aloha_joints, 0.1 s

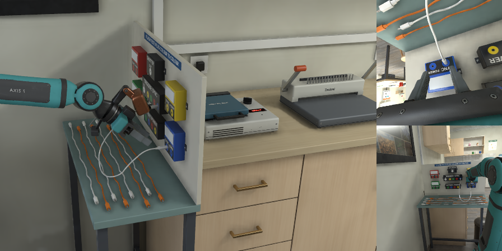R joints 28 -19 120 -16 30 21, 545 -288 159, 60 -47 -64, 62 79 0, 45. Base. Camera -421 -1255 797, 71 58 -40, 65 -76 3
[0.480, -0.335, 2.102, -0.284, 0.529, 0.366, 0.41, 0.000, 0.000, 0.000]

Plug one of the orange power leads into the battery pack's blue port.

[0.448, -0.347, 2.126, -0.543, 0.602, 0.721, 0.41, 0.000, 0.000, 0.000]
